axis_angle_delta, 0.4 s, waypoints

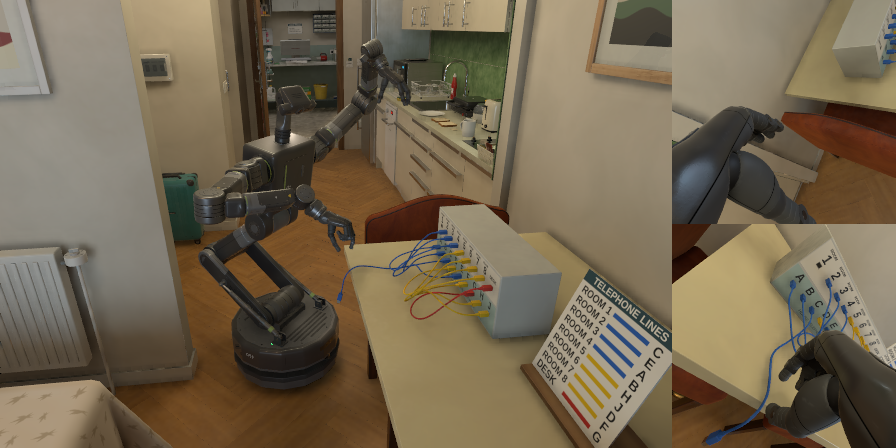R 490 -237 861, 30 -14 -94, 83 53 19, 16, tips 15 25 125, 15 68 125, 6 43 74, -10 40 66, -21 39 60. L 400 299 1266, 0 0 -100, -100 0 0, 96, tips 15 12 123, 21 -106 124, 4 -106 125, -13 -107 122, -28 -104 102. Base. Camera 1209 -1425 1557, -49 77 -40, 85 53 -2

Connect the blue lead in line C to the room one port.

right position: 1.7 -4.2 -1.3; rotation: 0.49 -0.06 -0.87 25.8; gripper: 1.6; thumb: 0.0 0.0 0.0; index: 0.0 0.0 0.0; middle: 0.0 0.0 0.0; ring: -0.1 0.0 0.0; little: 0.0 0.0 0.1
left position: 0.0 0.0 0.0; rotation: 0.95 0.29 0.11 0.1
base: 0.0 0.0 0.0
